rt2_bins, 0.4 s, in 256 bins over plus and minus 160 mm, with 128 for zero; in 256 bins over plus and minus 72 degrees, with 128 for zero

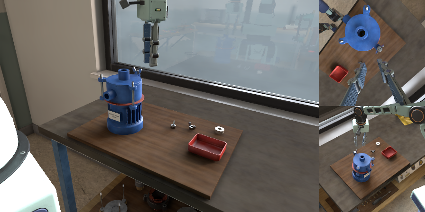R 559 282 249, 0 0 -100, 31 95 1, 36. Base. Camera 58 -273 423, 64 64 -42, 72 -69 4

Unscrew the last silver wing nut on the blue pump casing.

0 113 159 127 128 128 76 189 128 128 128
